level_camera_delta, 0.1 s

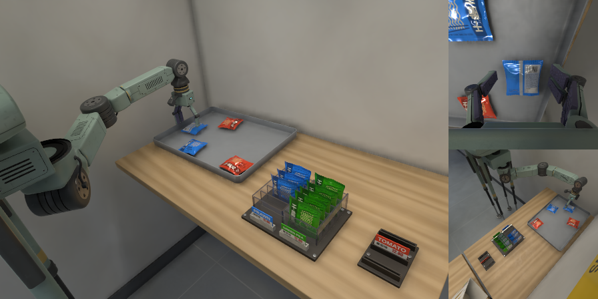R -231 561 1163, 0 100 -1, -82 0 57, 96. Base. Camera 1438, -7 53 85, 99 12 0

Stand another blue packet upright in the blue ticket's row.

R501511499500500500500
